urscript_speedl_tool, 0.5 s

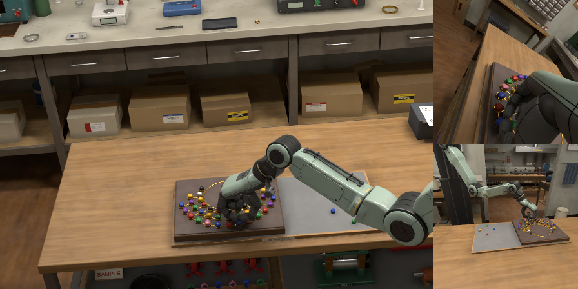R -24 1163 1370, 0 100 0, -94 0 34, 0, tips 22 45 129, 25 67 131, 8 52 90, -13 49 80. Camera 1216, -4 56 83, 100 7 0

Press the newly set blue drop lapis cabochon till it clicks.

speedl(in_tool([0.000, -0.001, 0.022, 0.00, 0.00, 0.00]), a=5)
rq_move(255)
set_thumb([0.002, 0.007, -0.003])
set_index([0.001, -0.010, -0.004])
set_middle([0.000, 0.001, -0.003])
set_ring([0.000, 0.000, -0.004])
